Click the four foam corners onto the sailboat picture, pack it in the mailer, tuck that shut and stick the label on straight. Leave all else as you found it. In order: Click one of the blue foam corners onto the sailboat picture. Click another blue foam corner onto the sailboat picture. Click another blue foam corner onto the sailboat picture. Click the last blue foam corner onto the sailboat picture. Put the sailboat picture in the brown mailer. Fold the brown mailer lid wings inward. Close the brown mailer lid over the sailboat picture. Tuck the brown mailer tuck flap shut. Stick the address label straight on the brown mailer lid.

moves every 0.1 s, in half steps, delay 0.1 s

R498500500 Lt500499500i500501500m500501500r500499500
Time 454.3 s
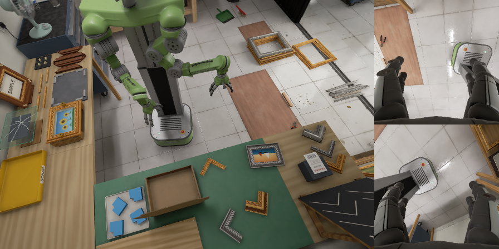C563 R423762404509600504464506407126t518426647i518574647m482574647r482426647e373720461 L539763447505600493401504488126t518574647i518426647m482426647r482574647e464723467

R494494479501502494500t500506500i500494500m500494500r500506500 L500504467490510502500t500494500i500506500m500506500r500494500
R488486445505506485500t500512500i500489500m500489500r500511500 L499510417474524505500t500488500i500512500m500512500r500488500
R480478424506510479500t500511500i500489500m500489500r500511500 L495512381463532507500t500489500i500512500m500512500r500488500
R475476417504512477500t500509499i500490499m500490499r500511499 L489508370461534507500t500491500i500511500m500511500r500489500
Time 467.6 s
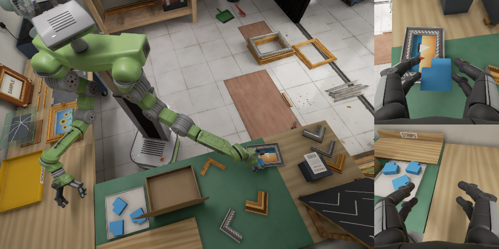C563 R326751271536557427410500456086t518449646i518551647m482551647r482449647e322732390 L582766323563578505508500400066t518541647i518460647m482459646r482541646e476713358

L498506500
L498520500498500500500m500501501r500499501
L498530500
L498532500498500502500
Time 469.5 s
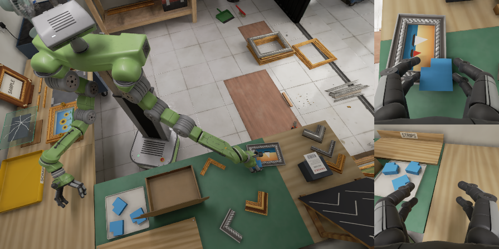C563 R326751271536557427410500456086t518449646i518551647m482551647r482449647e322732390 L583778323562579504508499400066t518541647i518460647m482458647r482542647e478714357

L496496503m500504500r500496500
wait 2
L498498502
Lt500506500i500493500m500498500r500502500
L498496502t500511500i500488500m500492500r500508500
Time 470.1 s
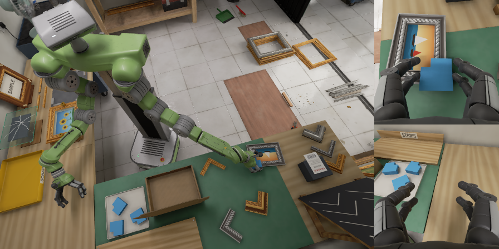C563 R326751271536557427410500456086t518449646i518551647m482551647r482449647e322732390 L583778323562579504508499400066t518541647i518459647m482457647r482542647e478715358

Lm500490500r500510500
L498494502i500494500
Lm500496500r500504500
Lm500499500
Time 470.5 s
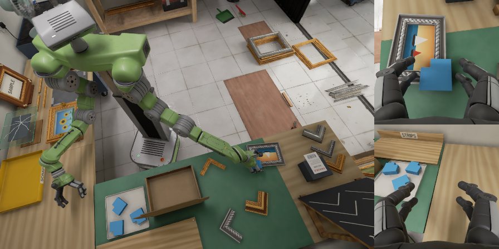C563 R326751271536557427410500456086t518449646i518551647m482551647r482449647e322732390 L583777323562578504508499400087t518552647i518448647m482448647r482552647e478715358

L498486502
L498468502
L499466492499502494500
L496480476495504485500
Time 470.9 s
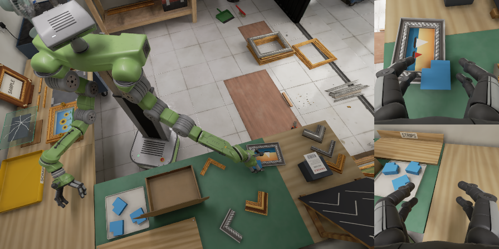C563 R326751271536557427410500456086t518449646i518551647m482551647r482449647e322732390 L583773323562578504507499400088t518552647i518448647m482448647r482552647e477714358

L496492466494506477500
L495496462493506473500
L495498460491506473500
L497498462491506473500
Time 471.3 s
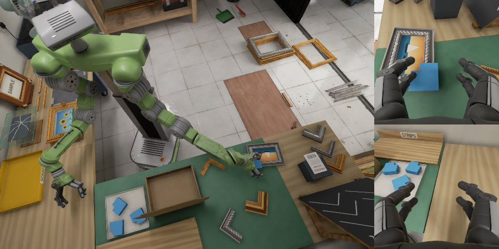C563 R326751271536557427410500456086t518449646i518551647m482551647r482449647e322732390 L583772315574567498503494400088t518552647i518448647m482448647r482552647e472719357

L497502472494504479500
L496512489
L498520498
L498524502
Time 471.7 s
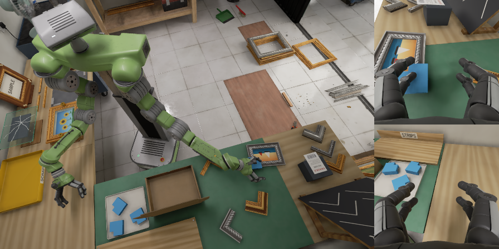C563 R326751271536557427410500456086t518449646i518551647m482551647r482449647e322732390 L583773310581558494500490400088t518552647i518448647m482448647r482552647e469723357

L498520502
hold
hold
L497518505496500503500
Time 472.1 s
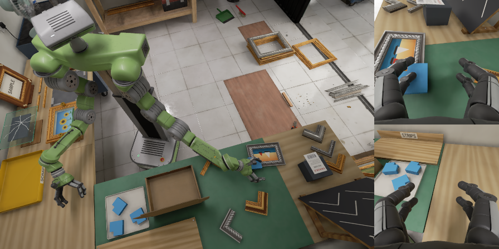C563 R325751271536557426410500456086t518449646i518551647m482551647r482449647e322732390 L583774310582557495499491400088t518552647i518448647m482448646r482552647e470723356

hold
Lm500501501
L497506505t500499500i500501500m500502501r500499500
L497486505
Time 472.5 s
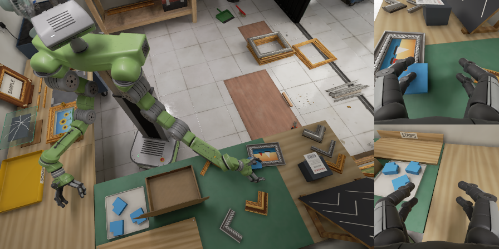C563 R325751271536557426410500456086t518449646i518551647m482551647r482449647e322732390 L583774310582557494499491400088t518552647i518448647m482448646r482552647e469723356

L499464504m500502500
L500446502m500501500
L480438502498502500500
L447430497500504500500m500499500
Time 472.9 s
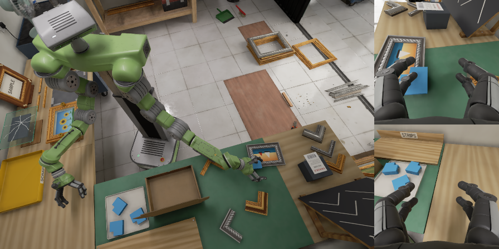C563 R326751271536558427410500456086t518449646i518551647m482551647r482449647e322732390 L583767309581558494499490401086t518551647i518449647m482450647r482552647e468723357

L417436493500506500500
L399452490500506500500
L388470488498508502500
L384480486501510504500
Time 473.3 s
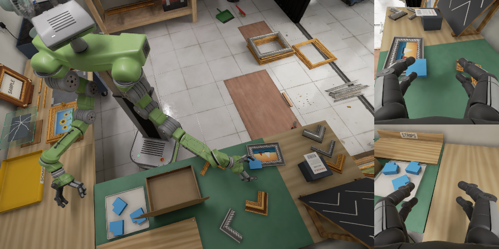C563 R326751271536557426410500456086t518449646i518551647m482551647r482449647e322732390 L564755307581558490494490401086t518551647i518449647m482449647r482552647e456726362

L382486487503510508500
L384492486508512511500
L383498484513514514500
L383502480517516515500
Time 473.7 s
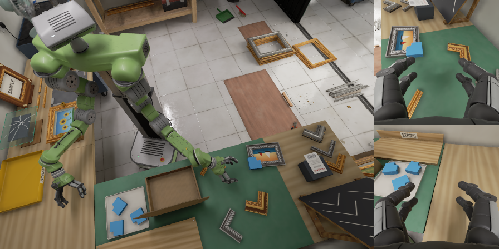C563 R326751271536557426410500456086t518449646i518551647m482551647r482449647e322732390 L540753304576563485486493401086t518551647i518449647m482449647r482552647e442729368

L384506476519518515500
L386506474521522515500
L385506472521524513500
L385506470520526511500
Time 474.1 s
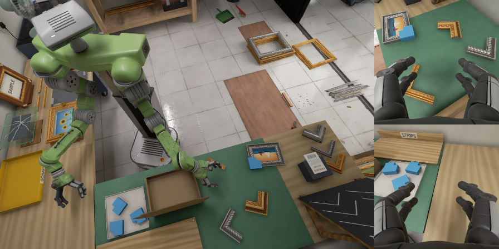C563 R326751271536557427410500456086t518449646i518551647m482551647r482449647e322732390 L515754298568572484472504404086t518551647i518449647m482449647r482552647e434728372

L386504468520528509500
L388504465518530507500
L388502463513530506500
L387502461511530504500
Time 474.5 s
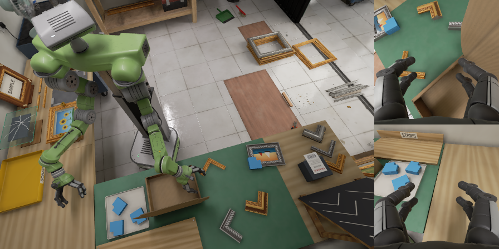C563 R326751271536557426410500456086t518449646i518551647m482551647r482449647e322732390 L491755291560577480453515413086t518551647i518449647m482449647r482552647e429727373

L387500461509532504500
L388502463507532503500
L388500463504532501500
L388500463502530502500
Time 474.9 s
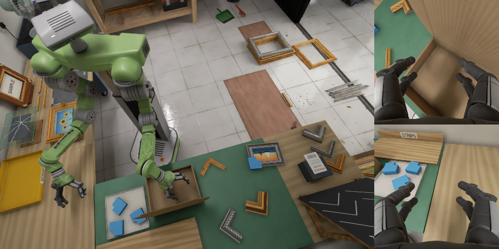C563 R326751271536557426410500456086t518449646i518551647m482551647r482449647e322732390 L467755282554579472434519427086t518551647i518449647m482449647r482552647e425726374

L388502465498530502500
L388502467497530505500
L388502467495528505500
L386502468493526505500
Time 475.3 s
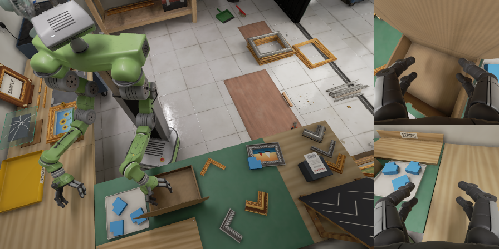C563 R326751271536557426410500456086t518449646i518551647m482551647r482449647e322732390 L443755274545580460420517443086t518551647i518449647m482449647r482552647e422726374

L388504467491526506500
L390502463489526508500
L391504461488524510500
L393504456486520513500
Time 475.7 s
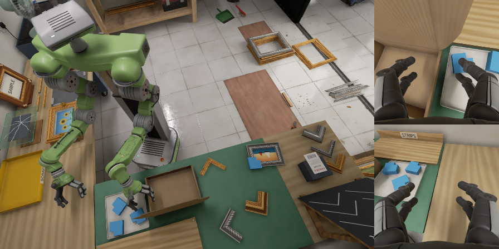C563 R325751271536557426410500456086t518449646i518551647m482551647r482449647e322732390 L419756266534578448410510457086t518551647i518449647m482449647r482552647e419726371

L395504450486520513500
L400506443486520511500
L407510435489518508500
L412512427491518506500
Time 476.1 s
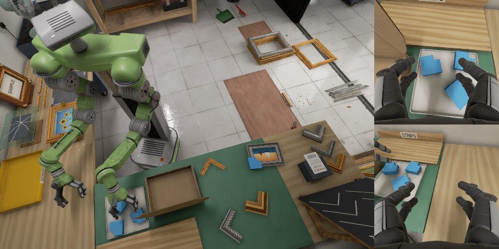C563 R325751271536557426410500456086t518449646i518551647m482551647r482449647e322732390 L396758254520575437405500470086t518551647i518449647m482449647r482552647e414726365

L418514419494520503500
L427514412498520498500
L446508428499516496500
L476502466
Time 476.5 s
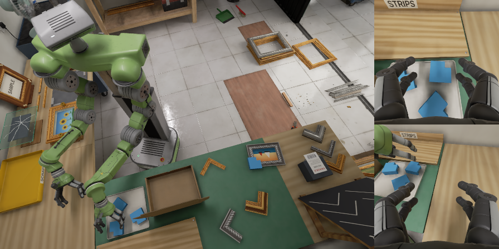C563 R325751271536557426410500456086t518449646i518551647m482551647r482449647e322732390 L379761236512573433402500482086t518551647i518449647m482449647r482552647e406723350

hold
hold
hold
hold
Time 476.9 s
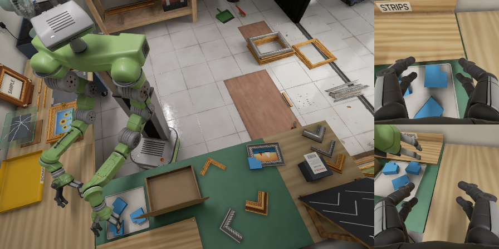C563 R325751271536557426410500456086t518449646i518551647m482551647r482449647e322732390 L378761234511573433401500484086t518551647i518449647m482449647r482552647e404721346

L502500498
L504502497
hold
hold
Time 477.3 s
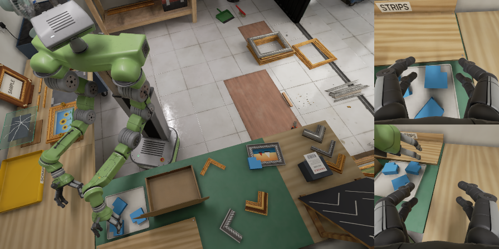C563 R325752271536557427410500456086t518449646i518551647m482551647r482449647e322732390 L378761234511573433401500484086t518551647i518449647m482449647r482552647e404721346

hold
L500514502
L500530502
L500538502
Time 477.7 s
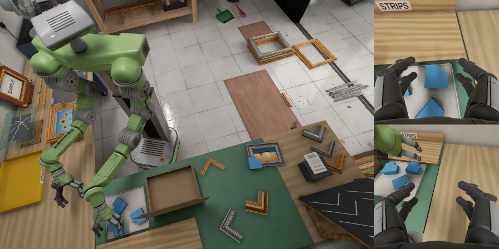C563 R325751271536557426410500456086t518449646i518551647m482551647r482449647e322732390 L378764234511573433401500484086t518551647i518449647m482449647r482552647e404722346

L502538502
L502536502
L500536502
L500536502
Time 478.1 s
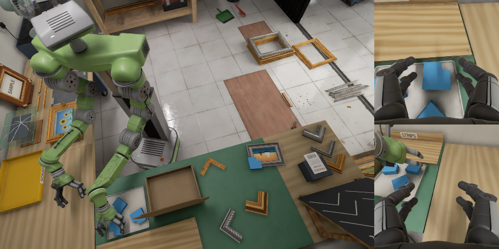C563 R325751271536557427410500456086t518449646i518551647m482551647r482449647e322732390 L378772234511573433401500484086t518551647i518449647m482449647r482552647e404724346

L503534504
L502520502
hold
L500498502
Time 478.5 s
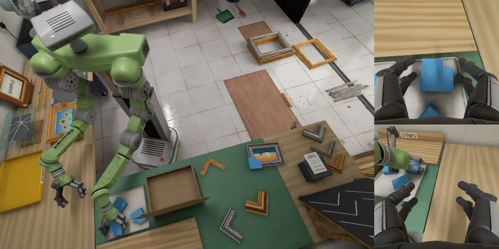C563 R325751271536557427410500456086t518449646i518551647m482551647r482449647e322732390 L378778234511573433401500484086t518551647i518449647m482449647r482552647e404726346

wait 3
L500496502
L501496504
hold
hold
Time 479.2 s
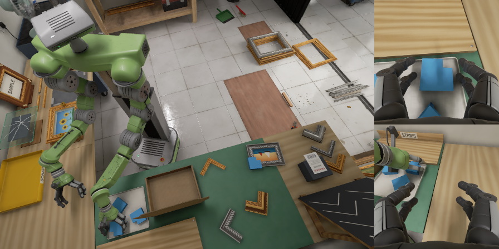C563 R325751271536557427410500456086t518449646i518551647m482551647r482449647e322732390 L378777234511573433401500484086t518551647i518449647m482449647r482552647e404726346

hold
R508504501 Lt500494500i500505500m500505500r500495500
R514510501 Lt500490500i500510500m500510500r500490500
R516512501 Lt500497500i500504500m500504500r500496500
R516512501 Lt500502500
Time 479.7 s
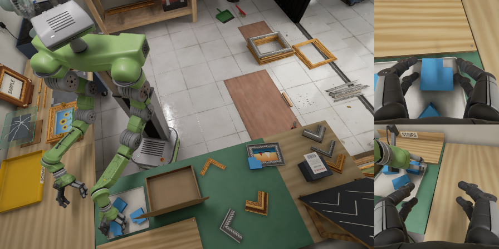C563 R327753271536557427410500456086t518449646i518551647m482551647r482449647e322733390 L378777234511573433401500484073t518544647i518455647m482455647r482545647e404726346

R518512501 Lt500501500i500503500m500503500r500496500
R518512501500502500500 Lt500498500
R518510501 Lt500496500
R520510500 L500494502t500496500m500500499r500500499
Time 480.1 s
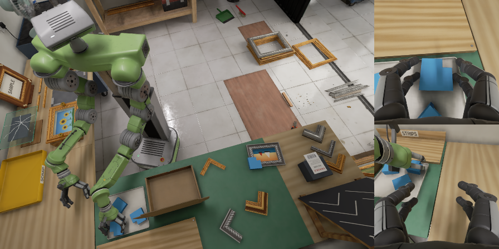C563 R331756270535557426410500457086t518449646i518551647m482551647r482449647e323734391 L378777234511573433401500484071t518545647i518458647m482457647r482543647e404726346

R522510500 L500476502i500505500m500505500r500495500
R522510500 L500456502t500495500i500510499m500511499r500489499
R527508501500498500500 L500448502t500492499i500514498m500515498r500485498
R529510501 L503444506500502500500t500501500i500497500m500501500r500499500
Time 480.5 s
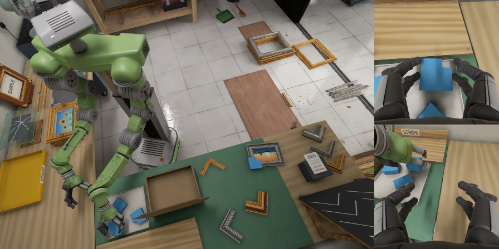C563 R336758270536557426410500456086t518449646i518551647m482551647r482449647e324734392 L378771234511573433401500485059t518540647i518464646m482458647r482541647e404725346

R536510500 L511424518500514500500t500503500m500501500
R546510498500498500500 L523404537500526500500
R550506497e503498495 L536400552502538500500e541502546
R550504497500498500500e506498491 L544406565502544500500
